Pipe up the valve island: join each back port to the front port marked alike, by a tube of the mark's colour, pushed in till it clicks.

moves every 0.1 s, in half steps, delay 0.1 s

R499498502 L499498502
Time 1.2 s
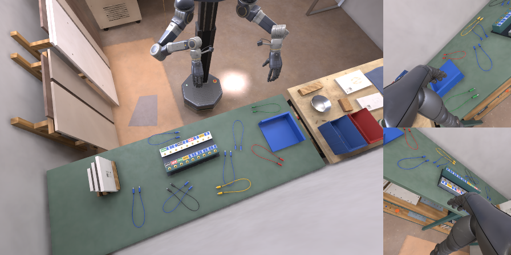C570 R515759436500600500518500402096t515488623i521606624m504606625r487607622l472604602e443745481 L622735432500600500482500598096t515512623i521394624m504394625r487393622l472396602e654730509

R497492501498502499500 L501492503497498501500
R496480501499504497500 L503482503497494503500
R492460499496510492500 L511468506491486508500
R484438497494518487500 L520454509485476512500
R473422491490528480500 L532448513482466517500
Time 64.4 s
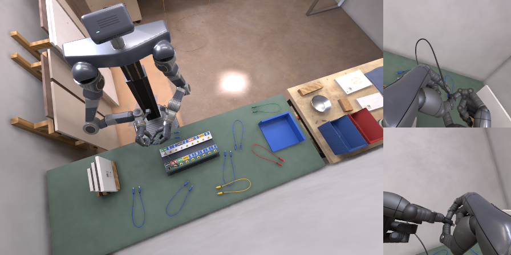C570 R443755315567527431462433437001t517535606i519556606m506545563r490543556l478542551e339766354 L447749321420539455452502588004t515467624i515438625m507456574r490459566l479461560e483779432

Lt500496500i501505500
Li501505500
Lt500499499i500502499
Lt501494498i501507498m500500499r500500499l500500498
Lt501489497i502512496m500500497r500500497
Lt501488497i502513496l501500497
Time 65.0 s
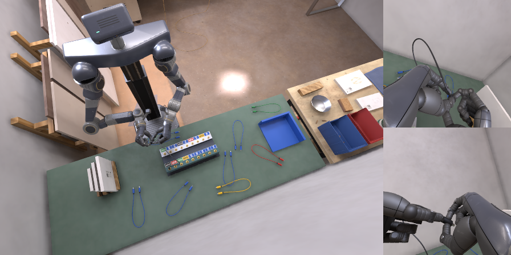C570 R443755315567527431462433437001t517535606i519556606m506545563r490543556l478542551e339766354 L447749321420539455452502588000t515463624i516443625m507456574r490459566l479461559e484779432

Lm500500497r500500497
Lt501489496m500500497r500500497l501499497
Lt501489496i502513495m500500497
L488506505m500500497r499500497l500500498
Lm500500497r499500497l500500498
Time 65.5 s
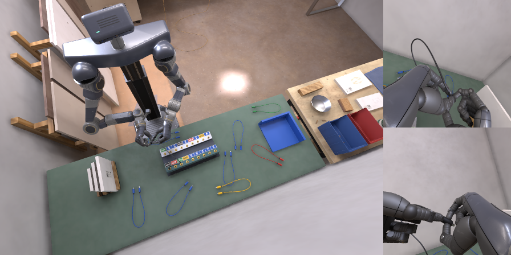C570 R443755315567527431462433437001t517535606i519556606m506545563r490543556l478542551e339766354 L447749321420539455452502588000t515461624i516444625m507456569r491459561l479460555e483779432

L488506505
Lm500500497r500499497l500499498
hold
hold
Rt501509496i501491494 Lm500499498r500499499l500499499
Rt500502499i500497499
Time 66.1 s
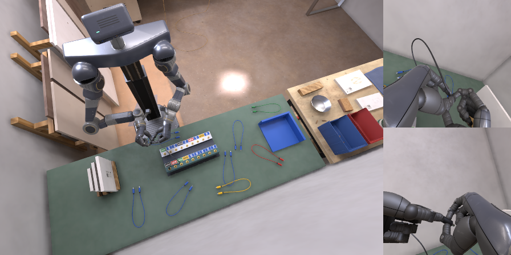C570 R443755315567527431462433437001t517535606i519556606m506545563r490543556l478542551e339766354 L446749321420539455452502588000t515461624i516444625m507456565r490459557l479459552e483779432

Rt500499500i500501500
Rt500497500i500502500 Lr500499499
Rt500496500i500503500
Rt501495500i500506500m500500501r500500501l500500501
Rt500492501i499508501m500499505r500498503l500498504
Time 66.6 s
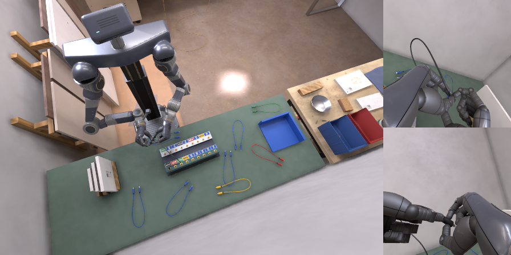C570 R443755315567527431462433437005t516532606i519559606m506545563r490543556l478542551e339766354 L446749321419539455452502588000t515461624i516444625m507455563r490457556l478458551e483779432

Rt501495500m500498507l500499503
Rt500498500i499504501m500499507r500498506l501499504
Rm500500506r500499505
Rl501498504
Rm500500503r500501503
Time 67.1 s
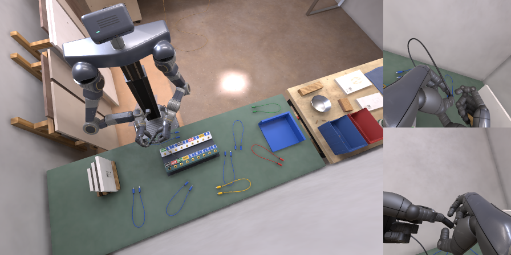C570 R443755315567527431462433437014t517526606i517567608m506543571r490540562l478541555e339766354 L446750321419539455452502588000t515461624i516444625m507455563r490457556l478458551e483779432

R491502504r500500502l501499503
R484502509m500500501r500500502
R474502515
R464502519l500500501
R462502520
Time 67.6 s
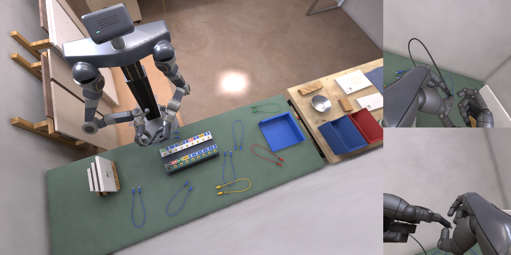C570 R441755316567527431462433436014t517526606i517567608m506543574r490541565l479539559e337766355 L446750321420539455452502588000t515461624i516444625m507455563r490457556l478458551e483779432

R468502517
R477504513
R486504508
hold
hold
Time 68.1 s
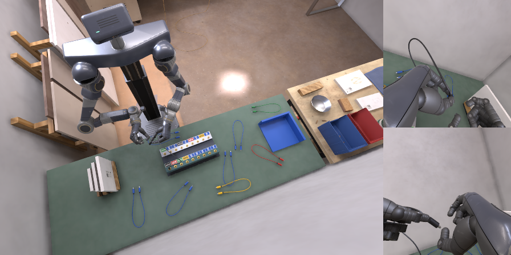C570 R434755320567527431462433437014t517526606i517567608m506543574r490541566l479539560e332764355 L446750321420539455452502588000t515461624i516444625m507455563r490457556l478458551e483779432

hold
hold
R495502504
R497502505
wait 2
R492488502 L503502506504500497500
R488472500500502500500 L519500511506500494500
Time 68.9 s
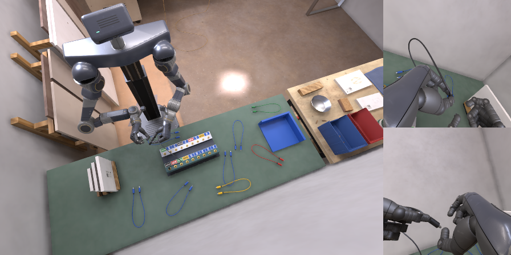C570 R435755320567527431462433437014t517526606i517567608m506543574r490541566l479539560e332764355 L446749321420539455452502588000t515461624i516444625m507455563r490457556l478458551e483779432

R480450496505504498500 L545506513511496488500
R467432489511506497500e521506495 L570518518517492482500e570466493
R451420478516510495500e519504494 L584536521522490476500e572462498
R435418469520514493500e523506495 L592556523528488470500e564464500
R421426461521516491500e521504491 L587574520532486467500e549470502
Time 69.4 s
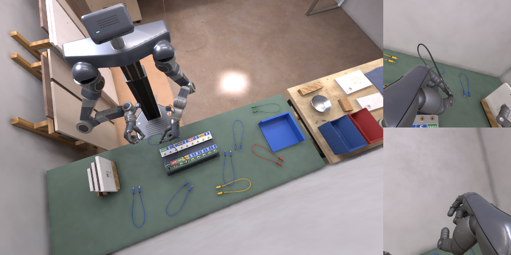C570 R429739316564532430457440433014t517526606i517567608m506543574r490541566l479539560e331764356 L463753324428555456447497584000t515461624i516444625m507455563r490457556l478458551e493775433

R411436454523516492500e519496483 L575590516532486467500e537476500
R405448448524516490500e512486474 L559604514532488467500e524484497
R401456444524516490500e506476464 L545612513531488469500e515492492
R398462440523516492500e500466459 L529608509526488473500e508496489
R396468441525516491500e493460458 L517596507521490477500e506496485
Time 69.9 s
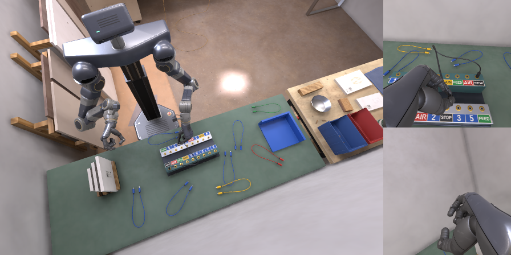C570 R406722302557543430443459429014t517526606i517567608m506543574r490541566l479539560e328763356 L485779328454583469435492575000t515461624i516444625m507455563r490457556l478458551e497773436

R394474440525516491500e488456459 L505572507514494483500e508494481
R394478440524516490500e485454460 L499546506508498490500
R392482439524516490500e486454463 L498522508
R392486439524516490500e490454465 L496508507501500498500
R394492440524516490500e492456468
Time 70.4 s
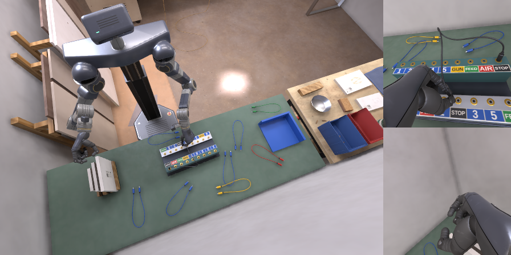C570 R378715285550554433430480431014t517526606i517567608m506543574r490541566l479539560e320755354 L488796329466591477430492571000t515461624i516444625m507455563r490457556l478458551e493775437

R396500441524514490500e494458469
R403508447520512493500e496466473
R419512456514510496500e500474475
R443514471508506498500
R466512484
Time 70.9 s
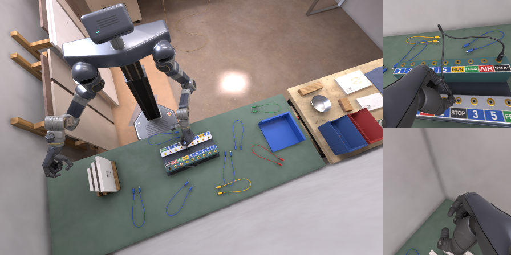C570 R353715270547564439422498438014t517526606i517567608m506543574r490541566l479539560e314749354 L488795329466591477430492571000t515461624i516444625m507455563r490457556l478458551e493775437

R482508495501502498500
hold
hold
hold
hold
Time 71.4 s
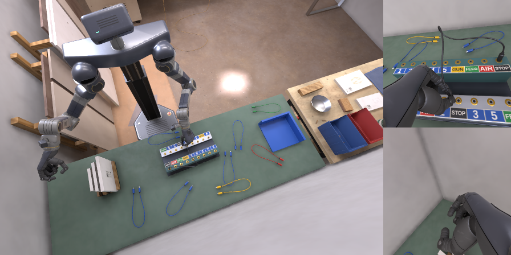C570 R349716267546564439421499439014t517526606i517567608m506543574r490541566l479539560e313749354 L488795329466591477430492571000t515461624i516444625m507455563r490457556l478458551e493775437

hold
R493504501 L497506505
L499504506
hold
hold
hold
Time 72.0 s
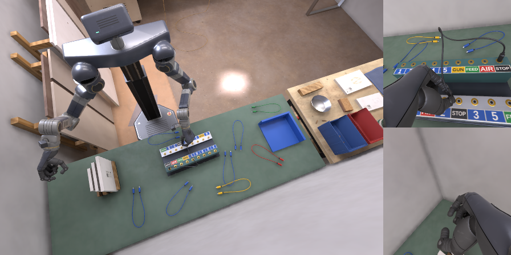C570 R349716267546564439421499439014t517526606i517567608m506543574r490541566l479539560e313749355 L489795329466591477430492571000t515461624i516444625m507455563r490457556l478458551e494775437

L489508503501500494500
L484510500501500489500
L479512497501500485500
L478514495500500484500
L481512497500502488500
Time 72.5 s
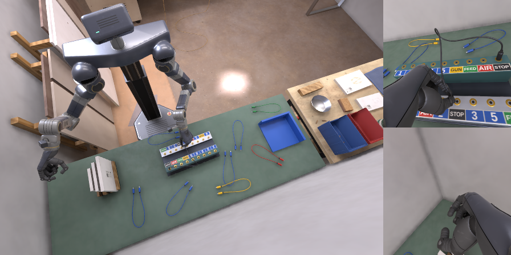C570 R349716267546564439421499439014t517526606i517567608m506543574r490541566l479539560e313749355 L486797327475594477429499570000t515461624i516444625m507455563r490457556l478458551e493775434

L487510502
hold
L496506507
hold
hold
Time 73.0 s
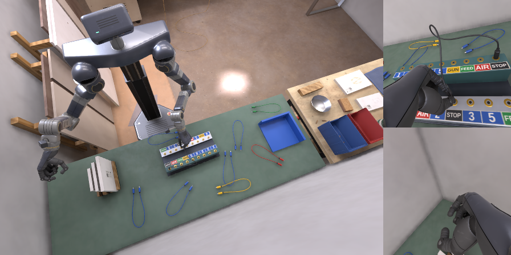C570 R349716267546564439421499439014t517526606i517567608m506543574r490541566l479539560e313749355 L485798326477594477429500571000t515461624i516444625m507455563r490457556l478458551e492775434

hold
hold
hold
L497506505
L497508505
L496512507502500496500
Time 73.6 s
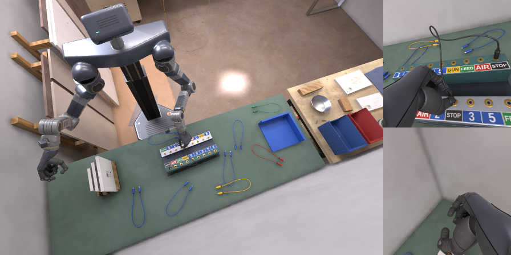C570 R349716267546564439421499439014t517526606i517567608m506543574r490541566l479539560e313749355 L485798326477594477429500571000t515461624i516444625m507455563r490457556l478458551e492775434

L494516506505500496500
L493518505509500491500
L493522505512500486500
L494526506510500490500
L496528507
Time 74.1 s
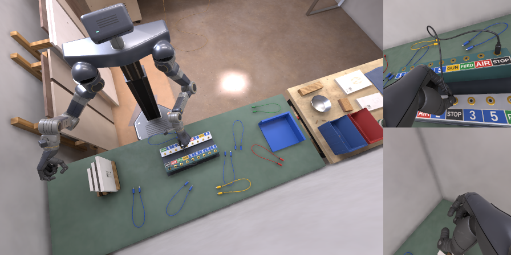C570 R348716267546564439421499439014t517526606i517567608m506543574r490541566l479539560e313749355 L485800326484597482429502570000t515462624i516445625m507455563r490457556l478458551e494774430

L496526507
hold
L496524507505500498500
hold
hold
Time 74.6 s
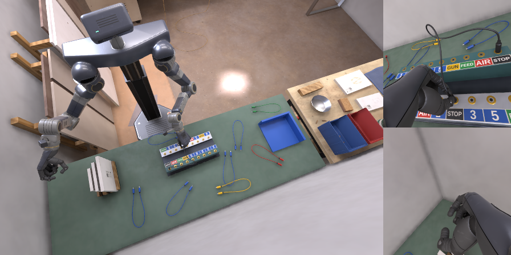C570 R348716268546564439421499439014t517526606i517567608m506543574r490541566l479539560e313749355 L485800326485597482429502570000t515462624i516445625m507455563r490457556l478458551e494775430

hold
L494530506
L493534505e515490485
L494538506t501490497i502510497e514490487
L495538509t500493498i501506498m500501501r500500501e511492488
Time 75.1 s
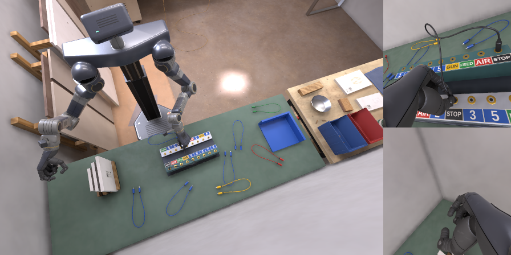C570 R348716267546564439421499439014t517526606i517567608m506543574r490541566l479539560e313749354 L485802326485597482429502570000t515462624i516445625m507455563r490457556l478458551e494774430

L493530508m500501502r500500502l501501501
L494520506
L495508504m500501503r500501502l501501502
L495498504
L494496506
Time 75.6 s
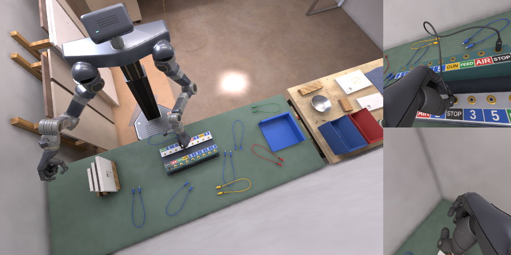C570 R349717267546564439421500439014t517526606i517567608m506543574r490541566l479539560e313749355 L485801326485597483429501570000t515462624i516444625m507456566r490458558l479459553e494774430

L494498506t501491498i501508498
Lt501490497i501510497m500499499
hold
Lt502488496i502513496m500499498r499499498l500499499
Li502512496m500500498l500499498
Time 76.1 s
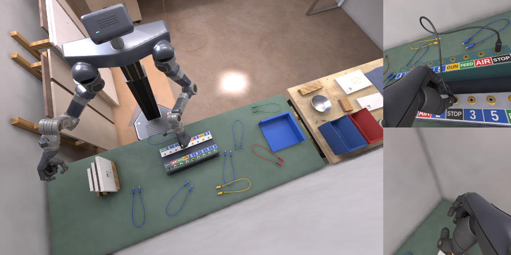C570 R349716267546564439421499439014t517526606i517567608m506543574r490541566l479539560e313749355 L485800326485597483429501570000t514462624i516444626m507456566r490458559l479460553e495774429

Lt502490497i502511496m500500498
L496500507t501493498i501508497m500500498r500499498
Lt501496499i501505498m499500500r500500501
Lm500500502l500501502
Li501505499m500501503r500501503
Lm500501503l501501503
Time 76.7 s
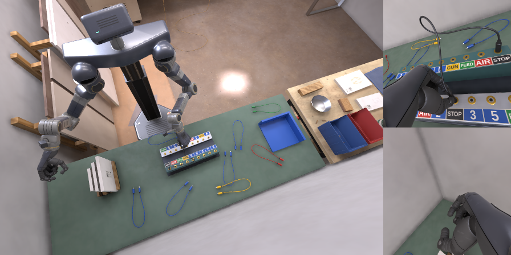C570 R349716267546564439421499439014t517526606i517567608m506543574r490541566l479539560e313749355 L485800326485597483429501570000t514462624i516444626m507456566r490458558l478459553e495774429

Lr500501502
Lm500500502
Ll500500501
Lt501497499i501504498m500500502r500500501
Li500504499m500500502r500500502l500500501
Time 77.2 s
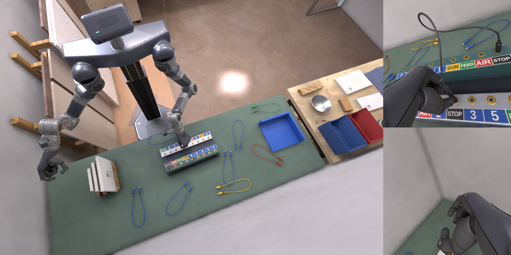C570 R349716267546564439421499439014t517526606i517567608m506543574r490541566l479539560e313749355 L485800326485597483429501570000t514462624i516444626m507456568r490459561l478460555e495774429

Rt500500501i499501502 Ll501500502
Rt501494509i498509511 Lm500500502r500501502
Rt502480517i497523517
Rt501469516i498531513
Rt498469508i500525505
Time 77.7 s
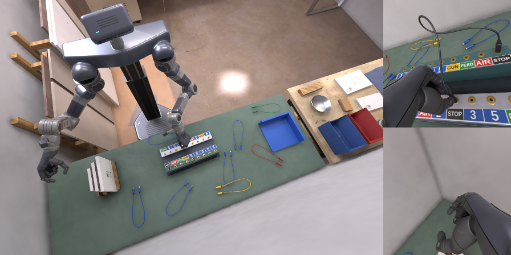C570 R349716267546564439421499439034t518514619i514584623m506543574r490541566l479539560e313749355 L485800326485597483429501570000t515462624i516444626m507456571r490459563l479460557e495774429

Ri501516499
Rt497491499
hold
Rt499499500
hold
Lt501499500i501502499
Lt501504500i500497499m500500502r500500501l500501501
Lt500509500i499491499m500500503r500500502l500500502
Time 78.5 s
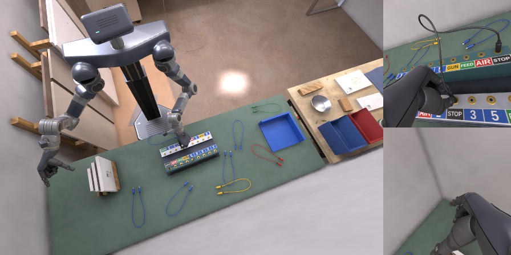C570 R349716267546564439421499439072t515488623i515606624m506543574r490541566l479539560e313749355 L485800326485597483429501570000t515462624i516444626m507456571r490460563l479460557e495774429

Lt500511500i499490499l500500502
Li499491500r500500502l500500502
hold
Li500498500
hold
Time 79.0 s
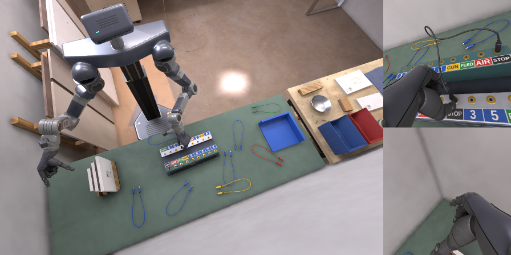C570 R349716267546564439421499439071t515488623i515606624m506543574r490541566l479539560e313749355 L485800326485597483429501570014t515473624i515433625m507456574r490460566l479461560e495774429

hold
hold
hold
hold
L496502507
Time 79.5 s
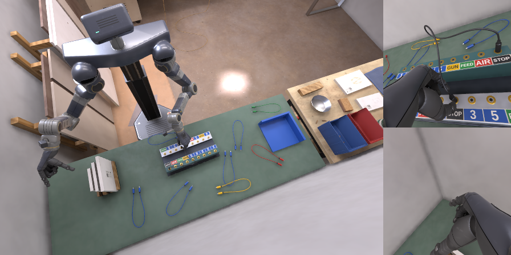C570 R349716267546564439421499439071t515488623i515606624m506543574r490541566l479539560e313749355 L485800326485597483429501570014t515474624i515433625m507456574r490460566l479461560e495774429

L500496509
L504484514
L508470518
L509454516e538474475
L507436513e549466461
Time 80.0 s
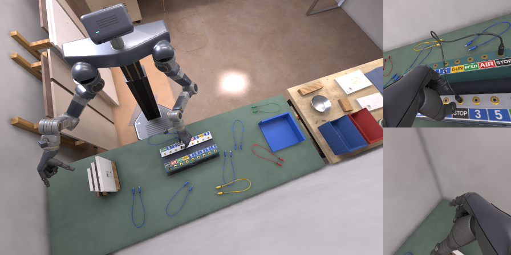C570 R349716267546564439421499439071t515488623i515606624m506543574r490541566l479539560e313749355 L487794328485597483429501570014t515474624i515433625m507456574r490460566l479461560e496773430

L511420506503494499500e552456442
L516412495506488497500e552444421
L528412486507482495500e551432411
L546418477510476494500
L564428471513472493500
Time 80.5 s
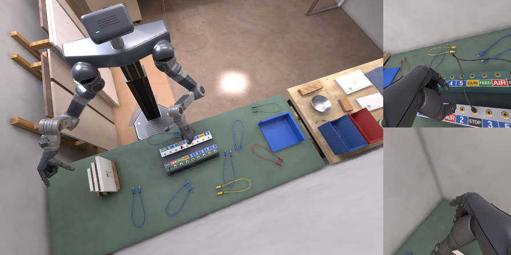C570 R349716267546564439421499439071t515488623i515606624m506543574r490541566l479539560e313749355 L494771327489598486421500562014t515474624i515433625m507456574r490460566l479461560e507762416

L578442465513470493500
L588460464513470493500
L594476462511470492500e514434449
L590490465511472492500
L579504468508476493500
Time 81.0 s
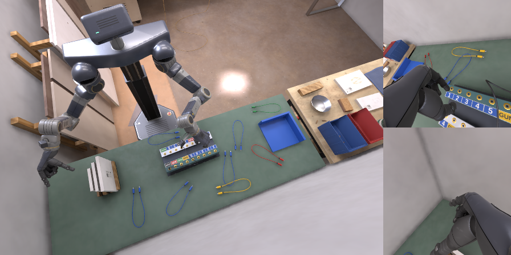C570 R349716267546564439421499439071t515488623i515606624m506543574r490541566l479539560e313749355 L521759315498600497406499535014t515474624i515433625m507456574r490460566l479461560e514742397

L558514477505484496500
L534516487502492496500
L515512497502496496500
hold
L496502503
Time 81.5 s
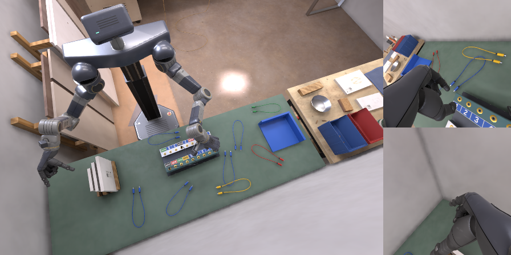C570 R349716267546564439421499439071t515488623i515606624m506543574r490541566l479539560e313749355 L531762311500600500404500526014t515474624i515432625m507456574r490460566l479461560e514739395

hold
hold
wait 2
L493500501
hold
hold
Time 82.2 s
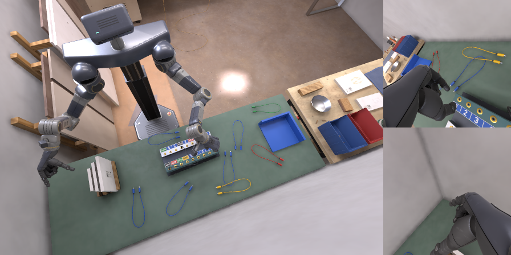C570 R349716267546564439421499439071t515488623i515606624m506543574r490541566l479539560e313749355 L531762311500600500404500526014t515474624i515432625m507456574r490460566l479461560e514739395

hold
B500502496
B500508487
B500517473
B500525459
B500532448
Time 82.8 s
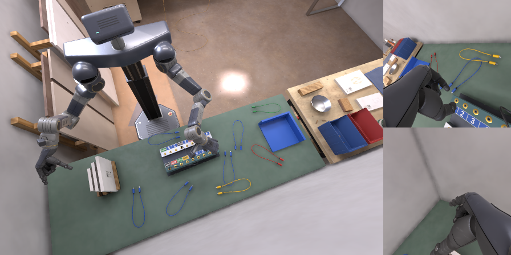C570 R343717272543564437417500444071t515488623i515606624m506543574r490541566l479539560e313749364 L528762305500600500405500532014t515474624i515432625m507456574r490460566l479461560e517739389

B500537439
B500541432
B501543429
B501543429
B501541431
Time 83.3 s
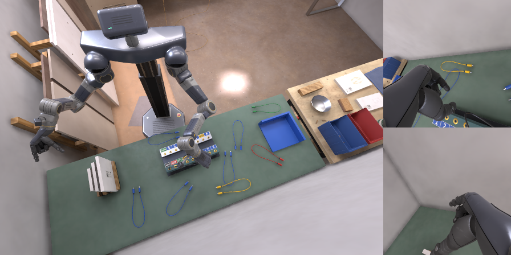C570 R328716296527564428407499464071t515488623i515606624m506543574r490541566l479539560e318749389 L515762287500600500415500552014t515474624i515432625m507456574r490460566l479461560e522739372

B501538435
B500533444
L505514476 B499527454
B500520467
B501513480
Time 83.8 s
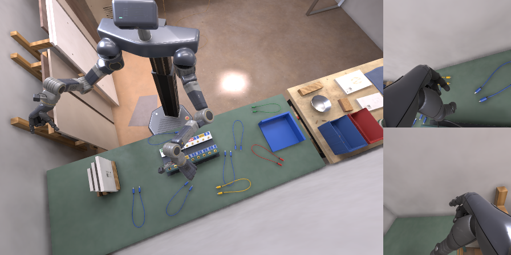C570 R315716325510564424401500487071t515488623i515606624m506543574r490541566l479539560e330747413 L495761271500600500430500572014t515474624i515432625m507456574r490460566l479461560e520737347

hold
hold
hold
hold
hold
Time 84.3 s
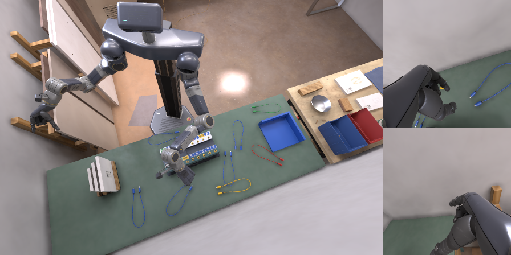C570 R314717326508564424401500490071t515488623i515606624m506543574r490541566l479539560e331747415 L493761268501600500432500573014t515474624i515432625m507456574r490460566l479461560e520737346

hold
hold
hold
hold
hold
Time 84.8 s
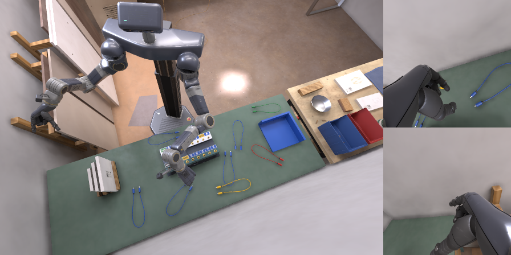C570 R315717326508564424401500489071t515488623i515606624m506543574r490541566l479539560e330747414 L494762268500600500432500573014t515474624i515432625m507456574r490460566l479461560e520737346

hold
Lt500506501i499492502
Lt500518502i499479502
Lt500530501i499468500
Lt501532498i501470497
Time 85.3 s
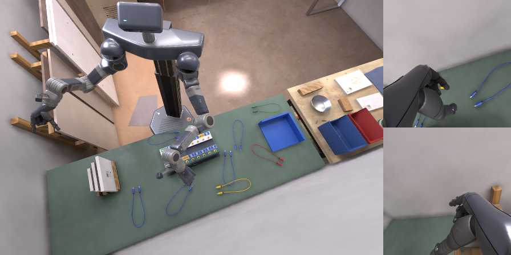C570 R315717326508564424401500490071t515488623i515606624m506543574r490541566l479539560e330747414 L494762268500600500432500573032t515484626i514419627m507456574r490460566l479461560e520737346

Lt501522496i501482496
hold
hold
hold
hold
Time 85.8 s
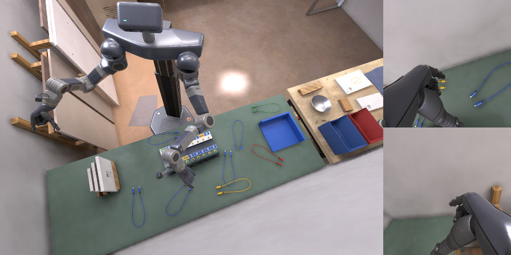C570 R315717326508564424401500490071t515488623i515606624m506543574r490541566l479539560e330747414 L494762268500600500432500573071t516511623i515395624m507456574r490460566l479461560e520737346

hold
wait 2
L500512502t500485502i500515502
L500530500t500483499i500518497
L502556500t500484496i500516495
L502580498t499488489i500513485
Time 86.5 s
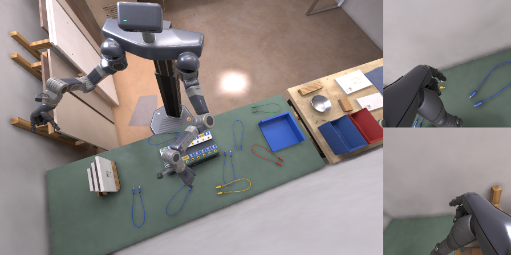C570 R315717326508564424401500490071t515488623i515606624m506543574r490541566l479539560e330747414 L494766267500600500432500573049t516498624i515411623m507456574r490460566l479461560e520741348

L502598498t500489485i501511486
L502610498t501489487i501511489e497540522
L502616498t501487492i501510496e495536522
L502614500t501489497i501506499e489534521
L498604500498502500500t501495499i501505500
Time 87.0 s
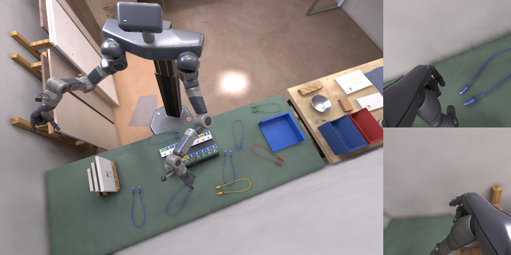C570 R315716326508564424401500490071t515488623i515606624m506543574r490541566l479539560e330747414 L495796266500600501432500573022t516480607i517428608m507456574r490460566l479461560e518751353

L498588500i500503500
L498562502t500501500
L500536502
L498516502i500502500
Lt500494498i501507497m500500498r500500498l500500498
